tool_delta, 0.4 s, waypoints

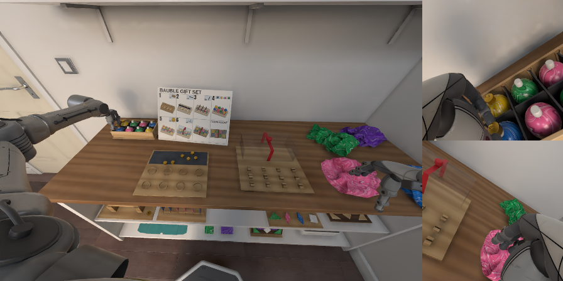R 491 414 230, 0 100 0, 24 0 97, 104, tips 9 -10 133, 25 112 135, 6 113 135, -11 113 131. L -567 508 688, 1 100 0, 6 0 -100, 4, tips 17 -36 122, 18 -66 124, 7 -48 72, -11 -45 64. Base. Head 14 42. Camera 1373, 0 67 74, 100 0 0

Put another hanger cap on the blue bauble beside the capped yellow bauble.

R500500500t500500500i500500500r500500500 L499499506500500500502t500501500i500499500m500500499r500500499 B500500500
